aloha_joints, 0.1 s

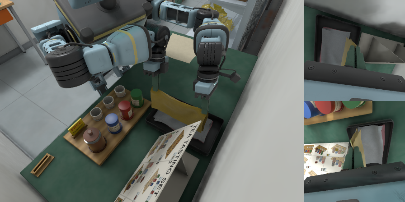R joints 139 11 -96 105 95 -98 74, 449 -32 185, 23 -25 -94, -27 91 -31, 2. L joints 122 15 -79 71 80 -80 -105, 656 26 186, 32 -22 -92, 27 -91 31, 2. Torso joints 371. Base. Camera 833 -353 729, -49 38 -78, 65 76 -4
[2.124, 0.256, -1.383, 1.246, 1.393, -1.400, -1.827, 0.02, 2.428, 0.193, -1.677, 1.839, 1.664, -1.713, 1.294, 0.02, 0.371, 0.000, 0.000, 0.000]

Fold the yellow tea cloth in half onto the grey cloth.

[2.117, 0.258, -1.380, 1.254, 1.383, -1.383, -1.821, 0.00, 2.428, 0.190, -1.684, 1.829, 1.664, -1.720, 1.293, 0.00, 0.371, 0.000, 0.000, 0.001]
